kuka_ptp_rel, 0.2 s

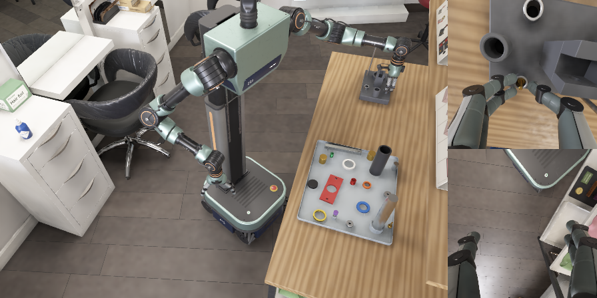R joints -49 32 119 22 -68 -34, 159 -338 747, 0 0 -100, 64 77 0, 126, tips 0 -75 146, 12 74 147, -12 74 147. L joints 13 56 67 -125 89 100, 435 627 908, 2 -1 -100, -49 87 -1, 15, tips 0 17 145, 12 -16 146, -12 -16 146. Torso joints 779. Base. Camera 870 -899 2129, -48 42 -77, 71 70 -6

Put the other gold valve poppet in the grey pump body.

L: PTP_REL {A1 -0.43, A2 1.79, A3 2.50, A4 1.87, A5 1.64, A6 1.19}
L: GRIP(16.6)
L: SET_thumb({thumb_x 0.0, thumb_y 0.7, thumb_z 1.2})
L: SET_middle({middle_x 0.0, middle_y -1.2, middle_z 0.4})
